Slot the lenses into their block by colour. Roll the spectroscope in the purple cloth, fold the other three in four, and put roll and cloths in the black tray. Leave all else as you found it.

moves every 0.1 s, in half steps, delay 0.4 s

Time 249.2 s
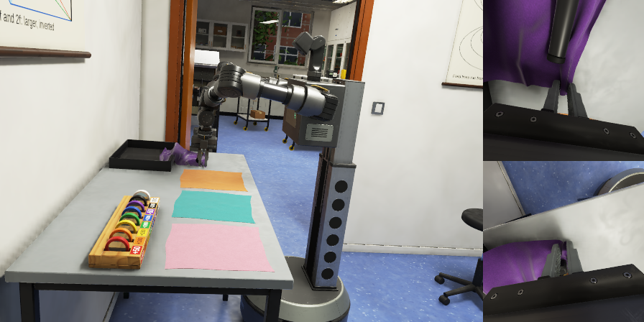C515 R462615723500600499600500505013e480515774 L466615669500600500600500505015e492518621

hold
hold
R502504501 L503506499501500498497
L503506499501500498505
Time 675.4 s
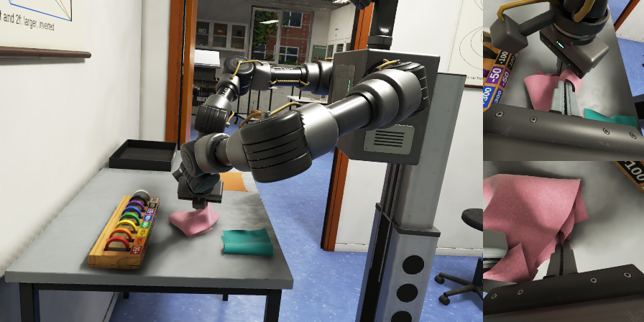C515 R479615521500600499421501562002e497510569 L480597504498565576600502501001e516531403

R494474524500516500500 L500492500496500500500
R493474527500520500500 L499492502494500499500
R495476528500522500500 L499492502492500499500
R496476531500522500500 L497490501489500500500
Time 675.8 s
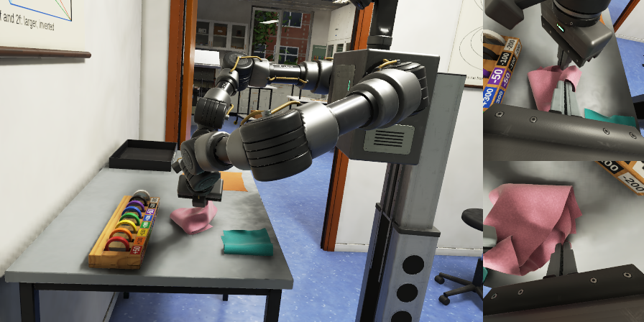C515 R478610524500600500428500569002e496506573 L480596504497564576600503501001e516531402

R496474531501522498500 L497488501489500500500
R496474531501522498500 L498488504491500501500
R496474529500522500500 L497486503491500501500
R495472528500522500500 L497484503489500500500
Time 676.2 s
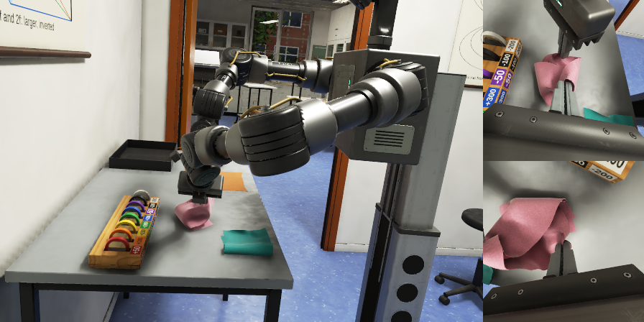C515 R477604530500600500438500579002e495503579 L480594504497567574600503501001e515528403

R495470526500520500500 L496482505486500498500
R498468525500516500500 L495480507484498497500
R499466523500514500500 L494476508481498498500
R497464523500514500500 L495472511481500498500
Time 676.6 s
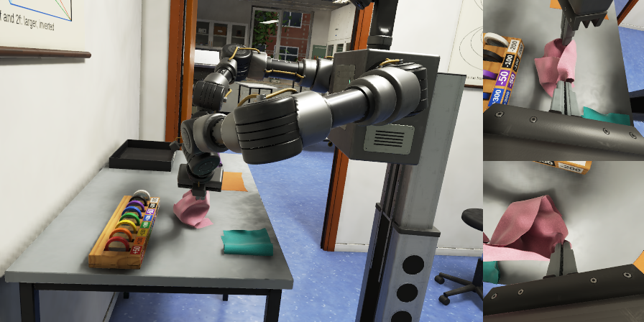C515 R476598537500600500452500588002e494499587 L479592505497573569600503501001e512524405

R497462523500516500500 L495470513481500498500
R498462521501516498500 L495468513481498498500
R496462520501514498500 L494466515481498498500
R498462519500514500500 L494466515481500498500
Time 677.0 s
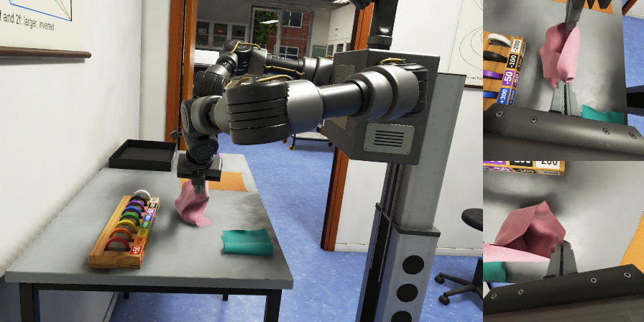C515 R475592542500600500464500593002e495495593 L478587506497580560600502501001e507518411

R497462518500514500500 L494466515481500498500
R497462518502514501500 L495466513481500498500
R497462516502512501500e507470514 L495466513483500499500e488450545
R496462516500508500500e509468515 L493466512485498500500
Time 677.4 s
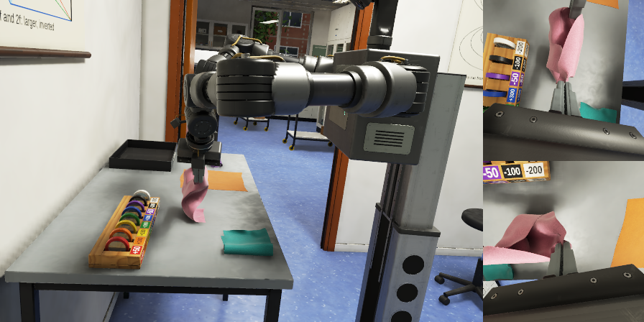C515 R474583547501600500475500597002e496490598 L477580509498588548600502502001e502509419

R496464516500506500500e512460512 L493466510487498499500
R496464516500504500500e514458508 L493466510487500499500
R496464516500506500500e513464510 L493466510486500498500
R494462515500506500500 L493466510485498500500
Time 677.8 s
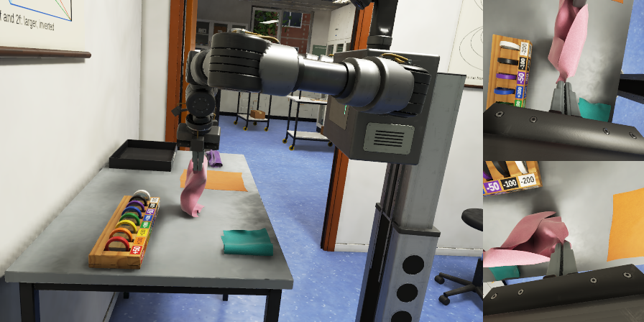C515 R473575550500600500485500599002e497484602 L475573511499593536600501502001e497499430

R494464515500506500500 L495466513485498500500e500452546
R494464515501506498500 L493466512486500498500e505440550
R494464515500506500500 L493464510486500498500e510434552
R493464512500504500500 L493464510487500501500e513440551
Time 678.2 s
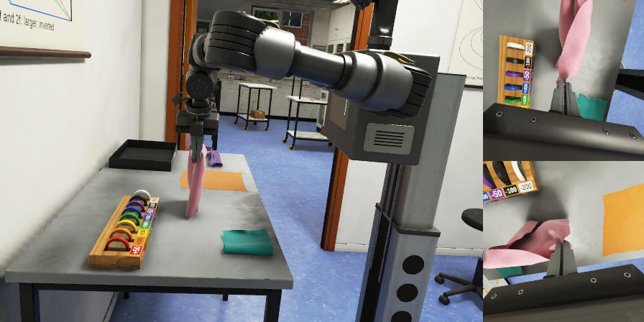C515 R472567554500600500489500599002e500476604 L474566514499597526600500502001e496490439

R493464510500504500500e514468502 L493464510487500501500e513450551
R493464510500506500500e517462496 L492466509487498499500e514456549
R498478506e512476498 L496478505492498499500
R499492502e503492497
